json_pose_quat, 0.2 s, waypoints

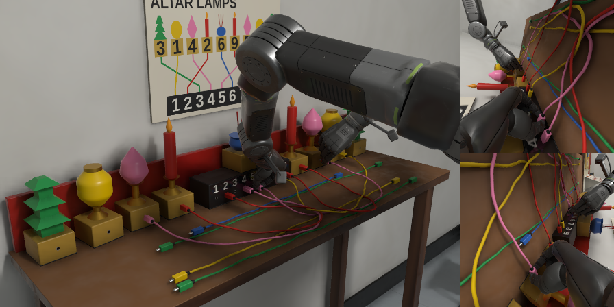R 629 -306 33, 62 -22 -75, 2 97 -26, 0, tips 16 37 124, 16 58 125, 7 45 63, -11 43 56, -22 42 51. L 622 -4 35, 58 -5 -81, 9 100 0, 0, tips 16 -36 124, 16 -57 125, 6 -45 63, -11 -43 56, -22 -42 51. Base. Camera -154 809 469, 70 -64 -30, -68 -74 -1
{"right": {"position": [0.629, -0.306, 0.033], "rotation": [0.326, -0.035, 0.936, -0.127], "gripper": 0.000, "thumb": [0.016, 0.037, 0.124], "index": [0.016, 0.058, 0.125], "middle": [0.007, 0.045, 0.063], "ring": [-0.011, 0.043, 0.056], "little": [-0.022, 0.042, 0.051]}, "left": {"position": [0.622, -0.004, 0.035], "rotation": [0.306, 0.041, 0.951, -0.015], "gripper": 0.000, "thumb": [0.016, -0.036, 0.124], "index": [0.016, -0.057, 0.125], "middle": [0.006, -0.045, 0.063], "ring": [-0.011, -0.043, 0.056], "little": [-0.022, -0.042, 0.051]}, "base": [0.000, 0.000, 0.000]}

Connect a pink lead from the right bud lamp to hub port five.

{"right": {"position": [0.631, -0.306, 0.032], "thumb": [0.019, 0.063, 0.112], "index": [0.021, 0.031, 0.113], "middle": [0.007, 0.045, 0.062], "little": [-0.021, 0.042, 0.051]}, "left": {"position": [0.624, -0.004, 0.034], "thumb": [0.018, -0.062, 0.113], "index": [0.021, -0.032, 0.113]}}
